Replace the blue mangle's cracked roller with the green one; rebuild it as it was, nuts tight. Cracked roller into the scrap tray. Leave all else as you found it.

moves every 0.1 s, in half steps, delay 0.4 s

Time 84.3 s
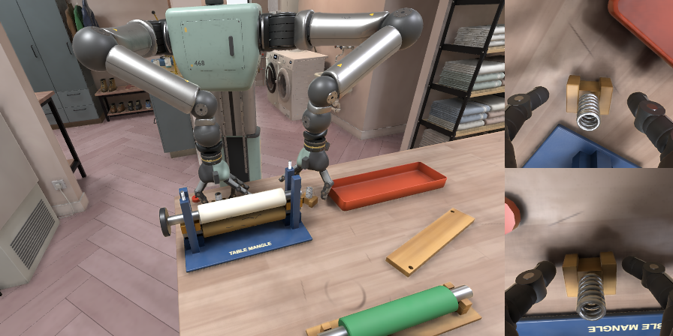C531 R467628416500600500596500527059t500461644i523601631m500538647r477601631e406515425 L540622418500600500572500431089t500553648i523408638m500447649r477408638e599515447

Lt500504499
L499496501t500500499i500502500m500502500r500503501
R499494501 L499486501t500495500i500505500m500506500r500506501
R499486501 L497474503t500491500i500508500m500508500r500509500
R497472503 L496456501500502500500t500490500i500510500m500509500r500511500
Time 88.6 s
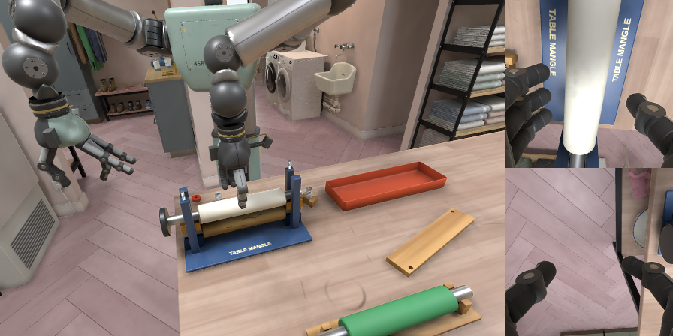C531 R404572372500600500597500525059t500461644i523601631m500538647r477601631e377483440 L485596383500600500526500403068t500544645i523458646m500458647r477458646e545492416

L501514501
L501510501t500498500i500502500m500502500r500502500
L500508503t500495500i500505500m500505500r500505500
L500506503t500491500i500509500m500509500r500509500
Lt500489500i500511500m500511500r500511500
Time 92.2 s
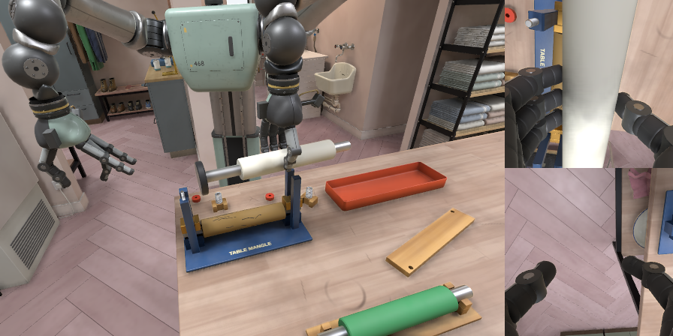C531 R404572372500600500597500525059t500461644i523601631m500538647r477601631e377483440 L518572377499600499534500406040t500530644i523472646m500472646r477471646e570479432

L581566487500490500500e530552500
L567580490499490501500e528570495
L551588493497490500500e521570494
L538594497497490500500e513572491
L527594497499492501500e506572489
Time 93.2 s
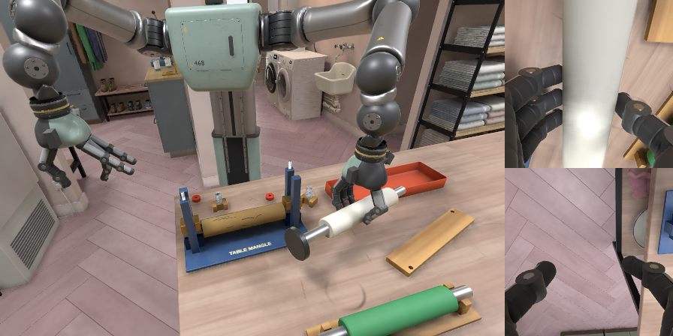C531 R404572372500600500597500525059t500461644i523601631m500538647r477601631e377483440 L557610369497600498551500414040t500530644i523472646m500472646r477472646e587509434

L498522504
L497514503
L497506503
L497504503
L500502503
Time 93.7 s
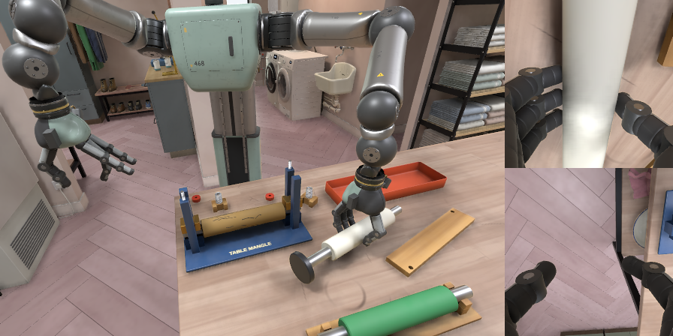C531 R404572372500600500597500525059t500461644i523601631m500538647r477601631e377483440 L558624369497600498552500415040t500530644i523472646m500472646r477472646e585515432

hold
hold
hold
L500500503t500473492i500506499m500515497r500507499
Lt500492501i500496502m500501502r500492503
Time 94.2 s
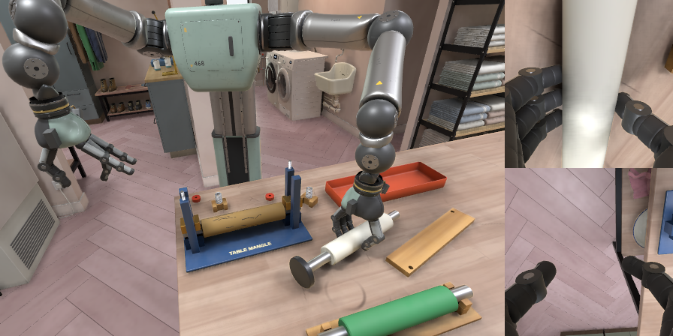C531 R404572372500600500597500525059t500461644i523601631m500538647r477601631e377483440 L558626369497600498552500415040t500530644i523472646m500472646r477472646e585516432

Lt500515507i500465503m500478505r500462502
L498502504t500540503i500441491m500461501r500438489
Lt500545499i500442485m500465498r500443484
Lt500534495m500475495r500463481
Li500484490r500483488
Li500489492m500494498r500491493
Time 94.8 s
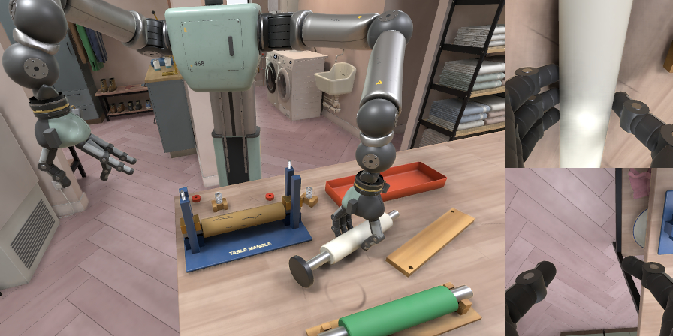C531 R404572372500600500597500525059t500461644i523601631m500538647r477601631e377483440 L558626369497600498552500415058t500535649i523452650m500459651r477449651e585516432

Lt500504498
R503498503 L499492501t500499499m500503500
R511498503 L499484501t500494499m500507500
R527500505497500500500 L497468503t500491500m500510500
R544500509496498498500e514498495 L498448504t500490499m500510499
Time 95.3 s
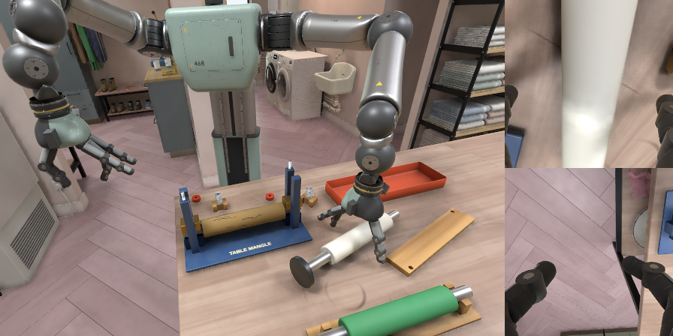C531 R404572372500600500597500525059t500461644i523601631m500538647r477601631e377483440 L558626369497600498552500415126t500574646i523401632m500427647r477398630e585516432

R563500512493498498500e514498495 L497430506t500491500m500510500
R580500513489500497500e517500492 L497418506t500492500m500510500
R591502513487500495500 L493406507t500493500m500511500
R594502513486498497500 L487396509t500494500m500512500
R599502512485498495500 L480390513496486498500t500493499m500511500
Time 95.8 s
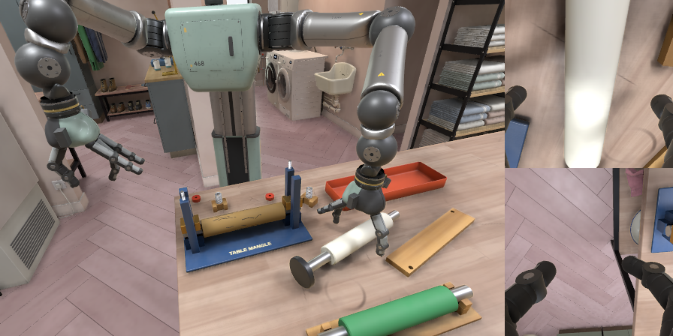C531 R412572372501600498597500526059t500461644i523601631m500538647r477601631e379482439 L558618369497600497552499415107t500564645i523398629m500439647r477397629e587511434

R597502513485498495500 L472392520489462497500t500493499m500511500e515458525
R587502512487498495500 L462402530482444498500t500492499m500505500e514452530
R577506513490498495500 L450410538477434499500t500492500m500505500e512450530
R559512511493500498500 L439426546474430502500t500491500e505456523
R535518506496500498500 L426446552473430506500t500491500e492452512
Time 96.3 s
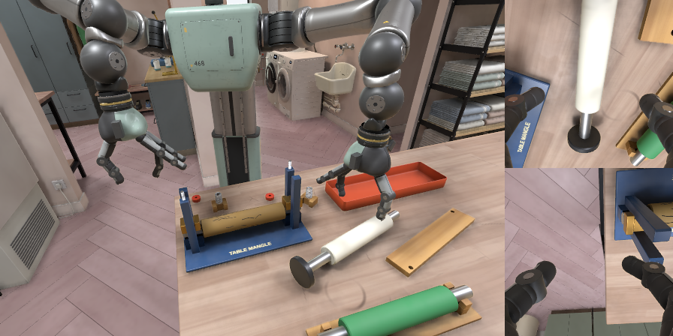C531 R438573375504599485596500527059t500461644i523601631m500538647r477601631e385483436 L555591371498600494559496420081t500554645i523398629m500455647r477397629e591500441

R518520502 L420466558473430509500t500495500i500501501m500513498r500501501e480454499
R504518502499500499500 L420482558474436513500t500501500i500500499m500501500r500500499e471468483
R498514504 L423496555473440515500t500499500m500498500e459470470
R497506503 L433510548475446515500t500497500i500499499e441460462
L445524543478454515500r500498498e431464458
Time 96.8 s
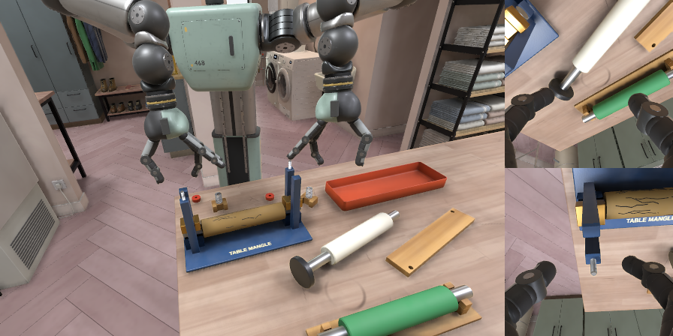C531 R455577376506598479596500528059t500461644i523601631m500538647r477601631e393485433 L540571382507595471595485472064t500543645i523398629m500462647r477397629e592487446

L462538530483468511500r500498498
L477544519490482507500
L491538508497492503500
L498526504r500498498
hold
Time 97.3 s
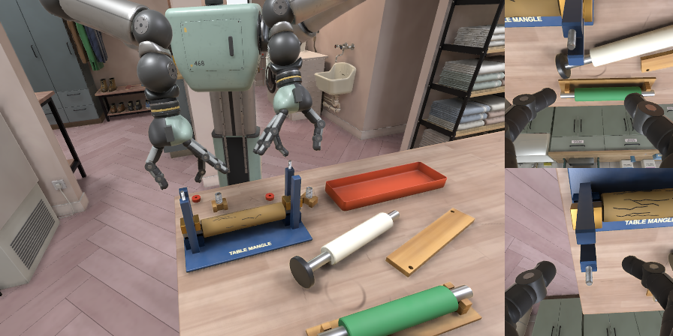C531 R455579376506597478596500527059t500461644i523601631m500538647r477601631e393486433 L523574394514588454597497522061t500541645i523397629m500462646r477401632e577479436

Lr500495496
L498496504
Lr500494494
Lr500497497
Lr500497497
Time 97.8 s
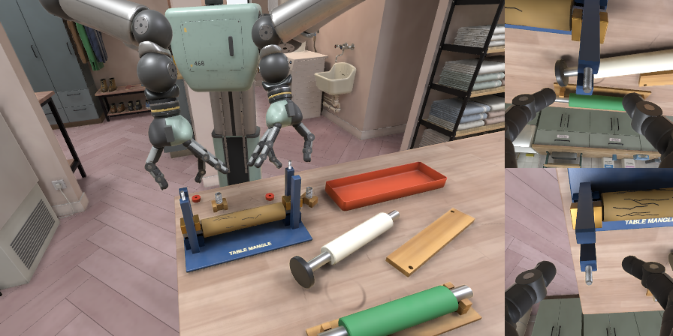C531 R455579376506597478596500528059t500461644i523601631m500538647r477601631e393486433 L521581396514587452596499528060t500540645i523397629m500462646r477403634e573482432

R497500503 L497498503
L496498501
R497498503
R497498503 L497498503
hold
hold
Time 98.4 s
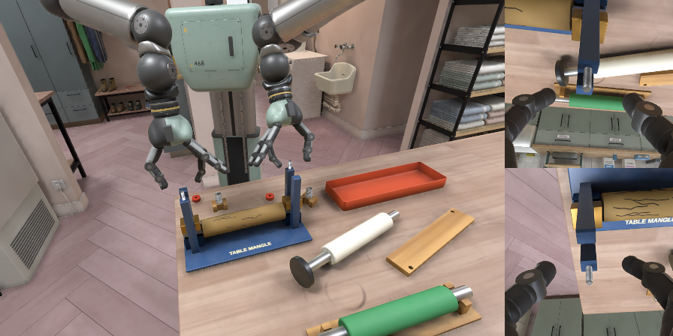C531 R455580376506597478596500527059t500461644i523601631m500538647r477601631e393486433 L521581396514587452596499528060t500540645i523397629m500462646r477400631e573482432

R497504503 L498506504
R498514504 L498514504
R498534504 L497530503499502501500
R500552503 L496550504499504501500
R500566503500502500500e509536486 L496564504499504501500e490538477
R500570503 L497568503500504500500
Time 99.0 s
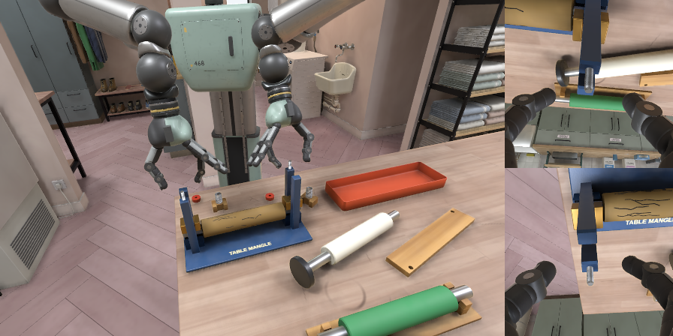C531 R455580376506597478596500527059t500461644i523601631m500538647r477601631e393487432 L521582396514587452596499528060t500540645i523397629m500462646r477400631e573483432

R498566504 L498564504
R498560504 L500558506
R497546506 L498544504
R498530504 L498530504
R498518504 L498518504e504530496
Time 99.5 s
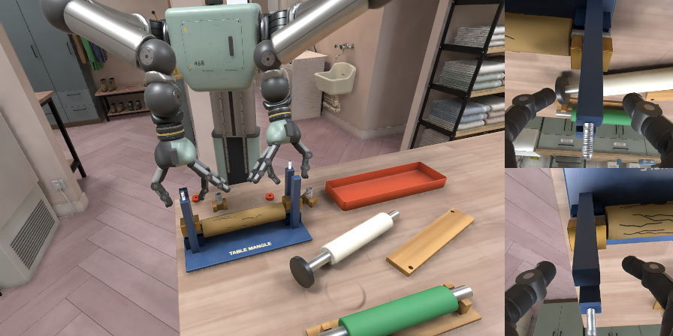C531 R455597376506598479596500527059t500461644i523601631m500538647r477601631e395497429 L520598396512587452597500525060t500540645i523397629m500462646r477400631e571494426

R498512504t500500501i500502498m500499500r500502498 L499510501m500501500r500498498e511528500
R499508501t500504501m500496500 L500506503t500496500m500504500e506518500
R499504501t500508501m500492500 L500504503t500492500m500507500e501514499
R497502503t500510500i500502498m500490500 L497502503t500489500m500510500e497510497
Rt500511500m500489500 Lt500488500m500511500
